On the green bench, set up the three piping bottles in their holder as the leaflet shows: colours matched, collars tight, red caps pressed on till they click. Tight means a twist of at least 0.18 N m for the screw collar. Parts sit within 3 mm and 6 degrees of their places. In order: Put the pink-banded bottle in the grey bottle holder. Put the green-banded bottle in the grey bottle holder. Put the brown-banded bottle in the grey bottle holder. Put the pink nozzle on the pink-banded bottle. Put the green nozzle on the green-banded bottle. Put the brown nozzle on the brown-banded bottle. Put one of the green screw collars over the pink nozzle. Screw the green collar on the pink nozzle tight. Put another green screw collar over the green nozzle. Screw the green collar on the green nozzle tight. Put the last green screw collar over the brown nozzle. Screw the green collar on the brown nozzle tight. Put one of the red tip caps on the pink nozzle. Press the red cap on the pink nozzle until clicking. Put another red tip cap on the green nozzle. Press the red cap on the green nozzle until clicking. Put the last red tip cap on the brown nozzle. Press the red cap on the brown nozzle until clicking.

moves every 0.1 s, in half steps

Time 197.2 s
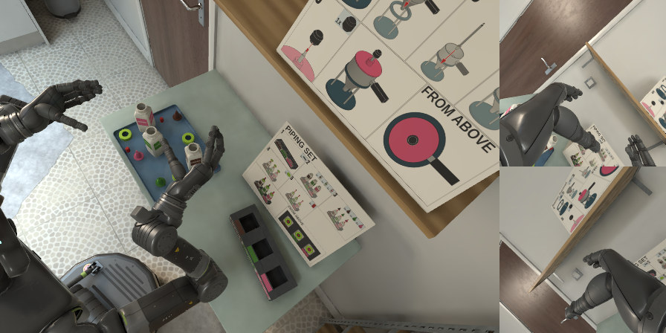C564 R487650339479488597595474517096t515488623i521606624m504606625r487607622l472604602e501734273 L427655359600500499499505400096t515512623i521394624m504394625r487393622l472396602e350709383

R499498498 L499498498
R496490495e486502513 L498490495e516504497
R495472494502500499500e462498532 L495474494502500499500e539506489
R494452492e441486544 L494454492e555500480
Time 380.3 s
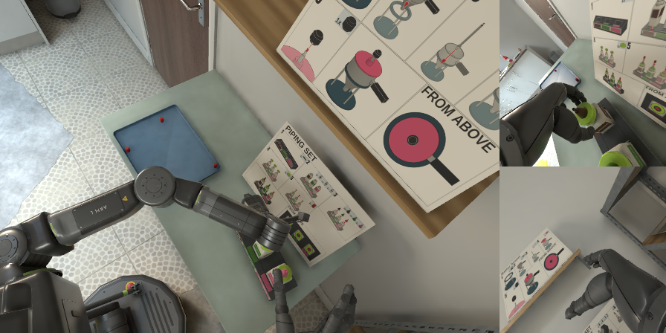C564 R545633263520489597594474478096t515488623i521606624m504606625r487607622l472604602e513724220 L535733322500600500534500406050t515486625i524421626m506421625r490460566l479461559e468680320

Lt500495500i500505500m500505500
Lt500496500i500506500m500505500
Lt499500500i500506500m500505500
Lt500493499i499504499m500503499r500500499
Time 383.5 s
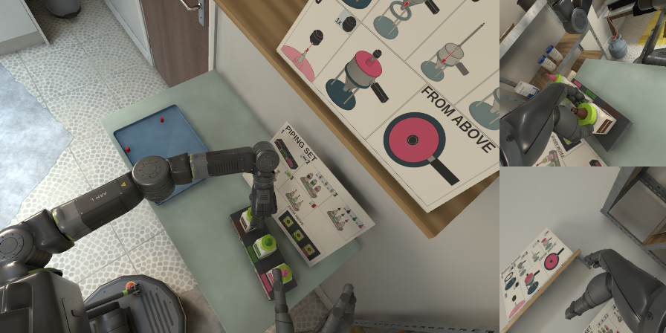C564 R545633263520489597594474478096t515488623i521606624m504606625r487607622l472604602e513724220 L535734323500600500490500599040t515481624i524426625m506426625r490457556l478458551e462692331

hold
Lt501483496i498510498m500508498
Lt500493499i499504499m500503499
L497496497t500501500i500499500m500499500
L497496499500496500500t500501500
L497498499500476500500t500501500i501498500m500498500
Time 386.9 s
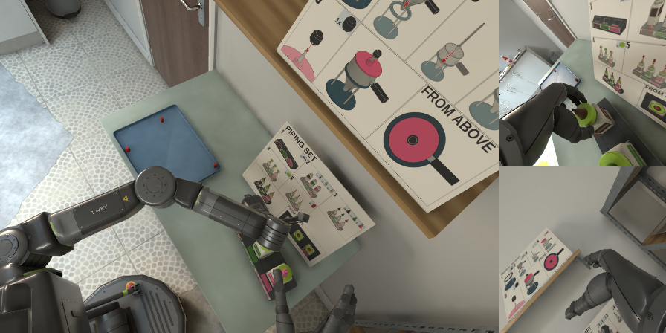C564 R545633263520489597594474478096t515488623i521606624m504606625r487607622l472604602e513724220 L535733322500600500533500406045t515484624i524423625m507423625r490460566l478461560e468681320

Lt500496500i500505500m500505500
Lt500501500i500505500m499500500
Lt500499500i499501500m500501500
Lt501489498i499503499m500504498r500500499l501499499
Lt502480496i499507498m500509497r500500497l501500497
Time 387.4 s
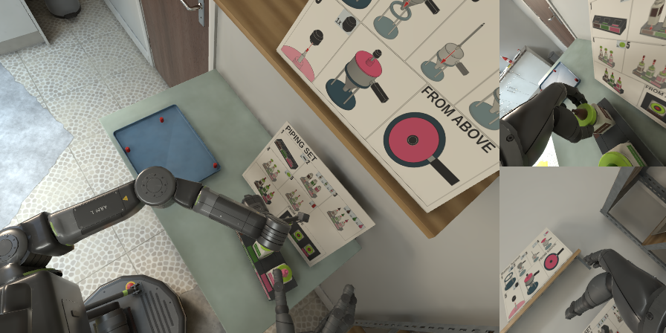C564 R545633263520489597594474478096t515488623i521606624m504606625r487607622l472604602e513724220 L535734322500600500533500406042t515482624i524426625m506425625r490460565l479461559e468681320

Lt502478495i499510498m499510497l501500497
Lr500500497l501500497
L497496499500530500500t501479496i499511498m500511497r500500497l501500497
L497496499500574500500r500500497
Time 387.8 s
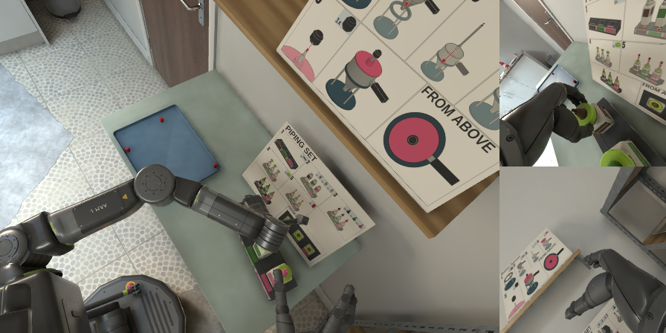C564 R545633263520489597594474478096t515488623i521606624m504606625r487607622l472604602e513724220 L535734322499600500522501402040t515481624i524426625m506426625r490460561l480461555e467681321

L496496502497606499500r500500497l500500498e440474586
L495498502497616499500
L495498502497618499500r500499497l500499498
L496498502500618500500e422504581
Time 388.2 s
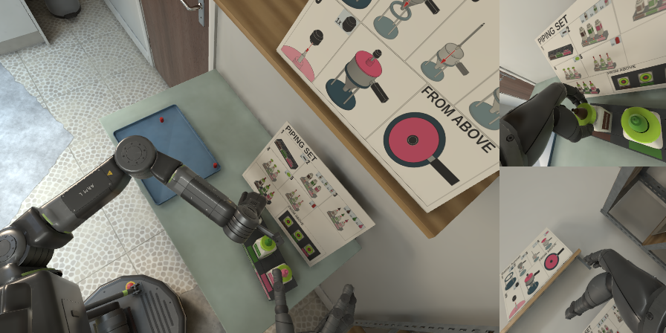C564 R545633263520489597594474478096t515488623i521606624m504606625r487607622l472604602e513724220 L534734323499600500448499415040t515481624i524426625m506426625r491459558l479460553e454677338

L498498501500618500500
L500498500499618498500r499499499l500499499e429512561
L498498501497612499500
L498498501497604499500e456514533
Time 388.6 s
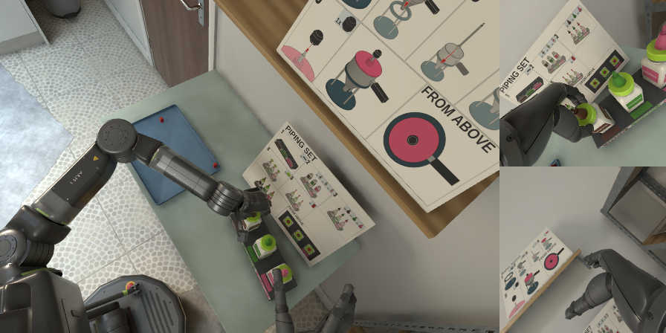C564 R545633263520489597594474478096t515488623i521606624m504606625r487607622l472604602e513724220 L534734323499600501403499474040t515481624i524426625m506426625r490458557l479459552e440679350

L500498500497596499500t500479495r500499499l500499499
L503498501497592499500
L503498501497590499500
L501496502499592498500e521556493
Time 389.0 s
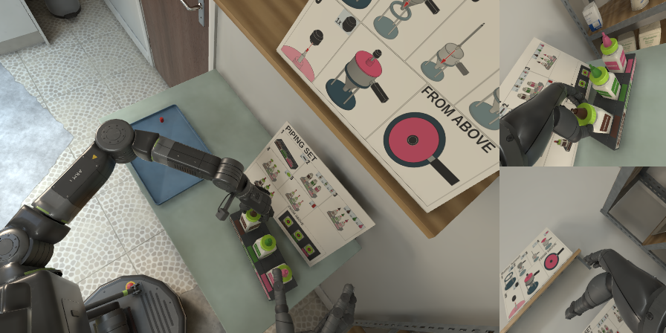C564 R545633263520489597594474478096t515488623i521606624m504606625r487607622l472604602e513724220 L534734323499600500406499535040t515481624i524426625m506426625r490458556l478458551e437685353

L500498500499598498500
L499498498500604500500
L501500497500606500500
L500498496500604500500
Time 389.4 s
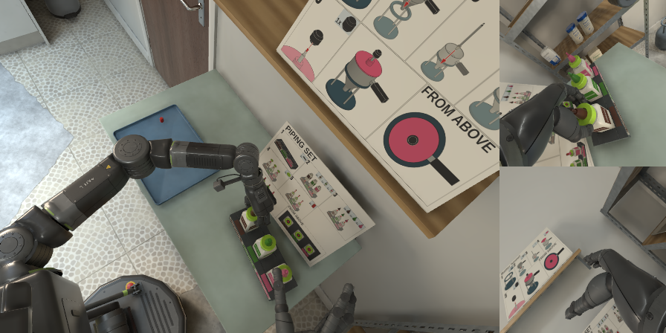C564 R545633263520489597594474478096t515488623i521606624m504606625r487607622l472604602e513724220 L535734323499600500449500586040t515481624i524426625m506426625r490458556l478458551e447693346

L500498496500592500500
L498498496500576500500
L498498496502546499500
hold
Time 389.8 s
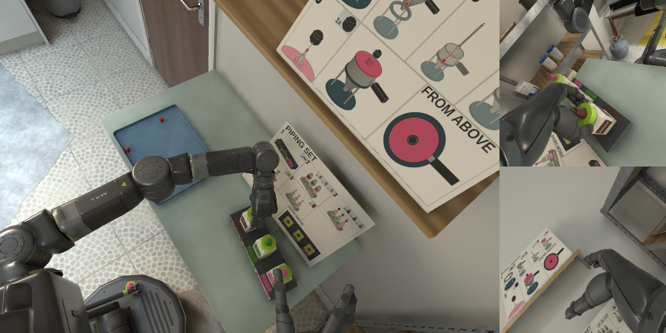C564 R545633263520489597594474478096t515488623i521606624m504606625r487607622l472604602e513724220 L535734323500600499489501599040t515481624i524426625m506426625r490458556l478458551e462692331

hold
hold
L497498499500500500500
hold
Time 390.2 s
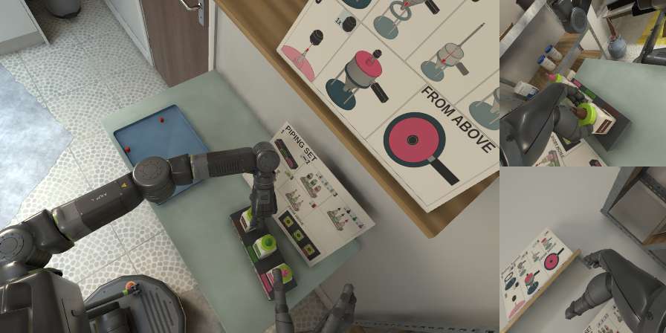C564 R545633263520489597594474478096t515488623i521606624m504606625r487607622l472604602e513724220 L535734323500600500490500599040t514481624i524426625m506426625r490458556l478458551e463692330

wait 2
Lt501489498i499506499m500505499
L497496499t499500500i500501500m500501500
Lt500501500i500499500m500499500
L497496499500496500500t500501500i500498500m500498500
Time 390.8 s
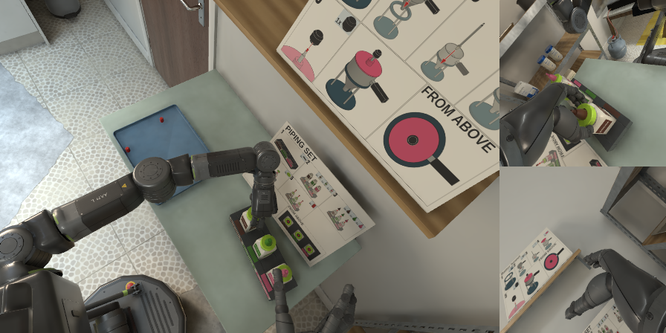C564 R545633263520489597594474478096t515488623i521606624m504606625r487607622l472604602e513724220 L535734323500600500490500599043t514483624i524425625m506424625r490458556l478458551e463691330

L497498499500476500500t500501500i500497500m500498500
L496498500500454500500t500502500i500497500m500497500e447510568
L494498501500440500500t500504500i500496500m500496500r500500503l500501503
L493498499500426500500t501503500r500501504
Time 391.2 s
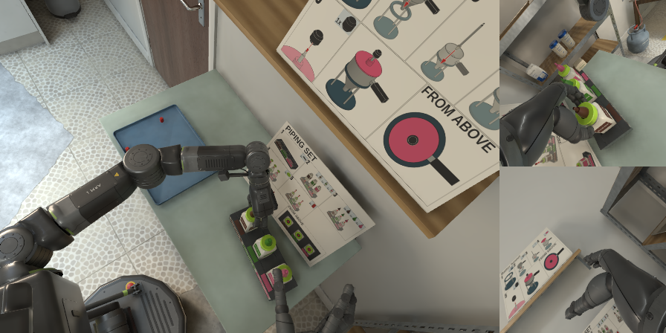C564 R545633263520489597594474478096t515488623i521606624m504606625r487607622l472604602e513724220 L535734323499600500461499592050t514486624i524421625m506420625r490458558l478459552e455693340

L497498497499408498500i499498500r500503504l501502506
L497498499499398498500r500501505e422486561
L497496499499400498500r500501504l500500503
L497496497499404498500r500499503l500500502
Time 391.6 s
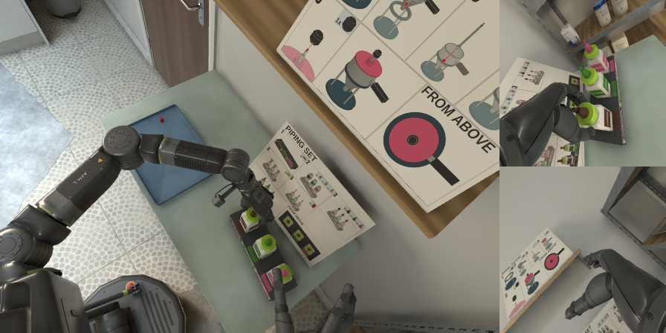C564 R545633263520489597594474478096t515488623i521606624m504606625r487607622l472604602e513724220 L535734323499600500413499549052t515487624i523420625m506419625r490460563l478460557e440691351

L498498495499406498500r500500502l500500502
L498498496499406498500r500500502
L498496496500406500500
L498496496500402500500r500500501l500501501
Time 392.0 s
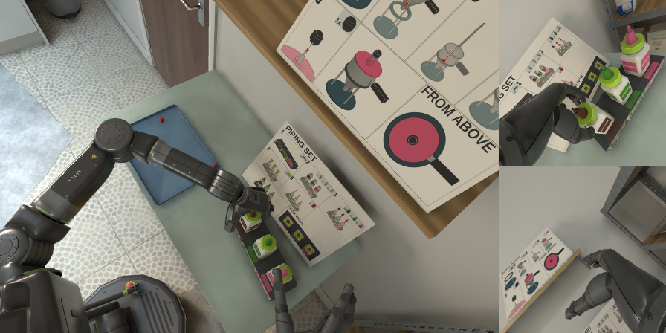C564 R545633263520489597594474478096t515488623i521606624m504606625r487607622l472604602e513724220 L534734323499600500401499489052t515487624i523420625m506419625r490460565l479460559e437684353

L500496496500396500500
L501498497500390500500
L499498498501384502500
L499498498503382501500e578488430
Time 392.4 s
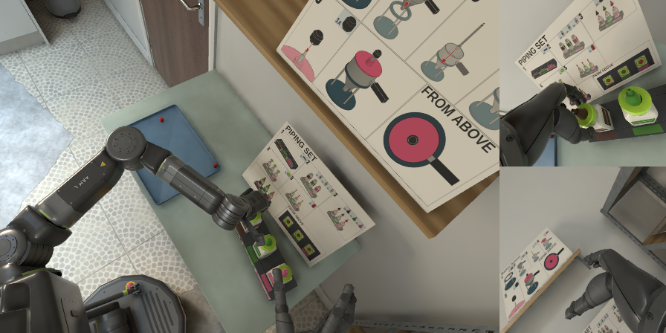C564 R545633263520489597594474478096t515488623i521606624m504606625r487607622l472604602e513724220 L534734323500600499433499426052t515487624i523420625m506419625r490460566l478461560e446681346

L498496496503380501500
L498496496503380501500
L498498495501382502500e576516406
L498500495499398503500
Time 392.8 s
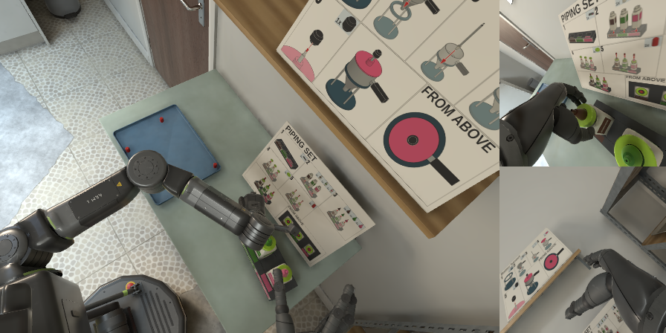C564 R545633263520489597594474478096t515488623i521606624m504606625r487607622l472604602e513724220 L535734323501600500505500400052t515487624i523420625m506419625r490460566l478461560e461681330

L497498497499420503500e548508426
L497498497501452502500
hold
L495498498500496500500
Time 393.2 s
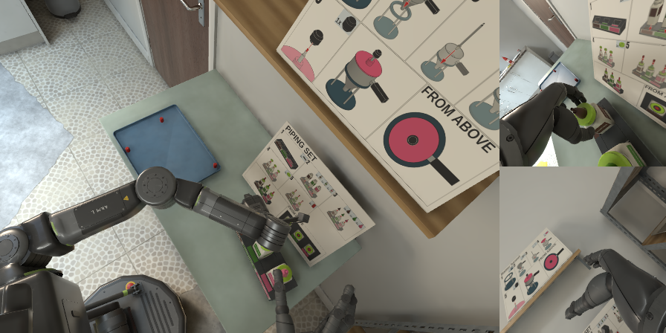C564 R545633263520489597594474478096t515488623i521606624m504606625r487607622l472604602e513724220 L535734322500600501533501406052t515487624i523420625m506419625r490460566l478461560e468682320

L496500500
hold
Lt500495500i500505500m500505500
hold
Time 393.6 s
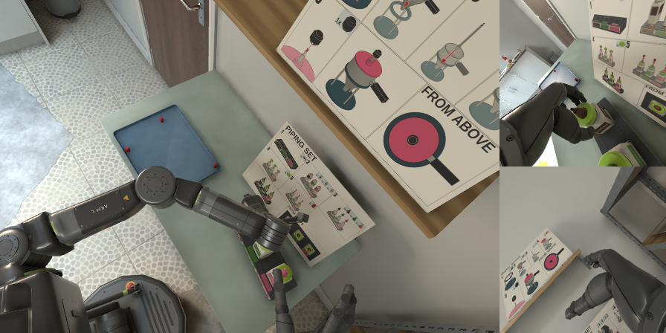C564 R545633263520489597594474478096t515488623i521606624m504606625r487607622l472604602e513724220 L534734322500600500533500406048t515485624i523422625m506422625r490460566l478461560e467682321

Lt500495500i500505500m500505500
Lt500496500i500505500m500505500
Lt500501500i501500500m500501500
Lt500492499i500503500m500503499r500500499l501499499
Lt501483497i499507499m500506498r500500497l501500497
Lt502477495i499510498m500510497l501500497
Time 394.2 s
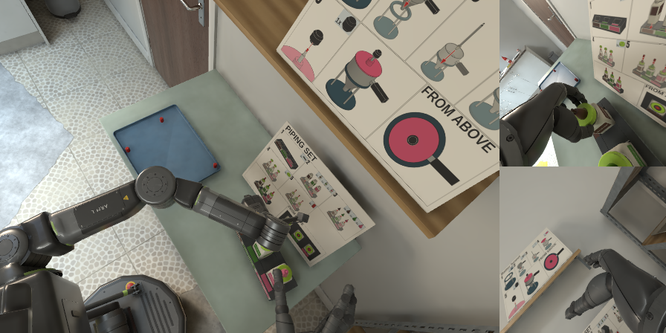C564 R545633263520489597594474478096t515488623i521606624m504606625r487607622l472604602e513724220 L534734322500600500533500406042t515482624i524425626m506425625r490460565l479461559e467682321

L498498501500524500500t502479496i499510498r500500497l501500497
L498496501500566500500t502478496i499512498m499512497r500500497l501500497e467480552
L496498502500602500500t501479495r500500497
L496498502497614499500r500500497l500500498
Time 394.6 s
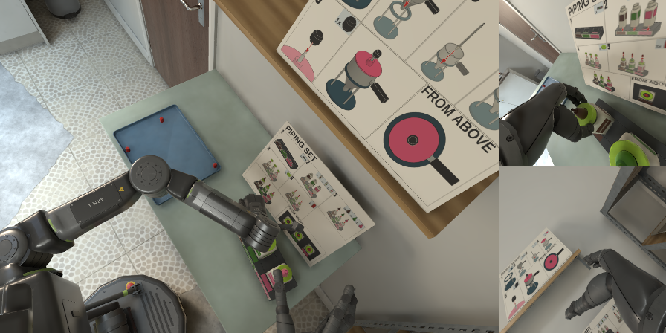C564 R545633263520489597594474478096t515488623i521606624m504606625r487607622l472604602e513724220 L535734322500600500498500400040t516481624i524425625m506426625r490460561l480461555e462680329

L496498502498618501500e425488586
L496498502498618501500r500499497l500499498
L497498499499618498500
L498498501499618498500e425520567
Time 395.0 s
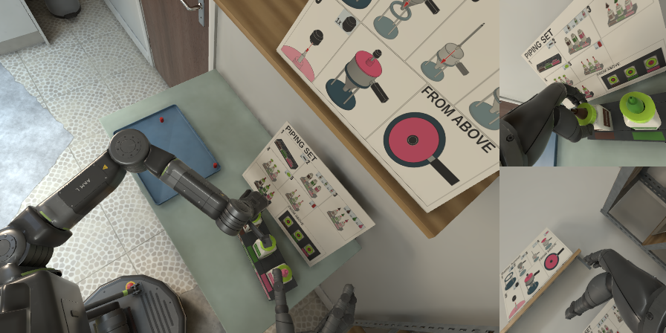C564 R545633263520489597594474478096t515488623i521606624m504606625r487607622l472604602e513724220 L534734323499600500428499431040t516481624i524425625m506426625r491459558l479460553e447679345

L498498501499614498500r499499499l500499499
L498498501497606499500e452510535
L500498500497598499500
L500498500497592499500m501511497r500499499l500499499
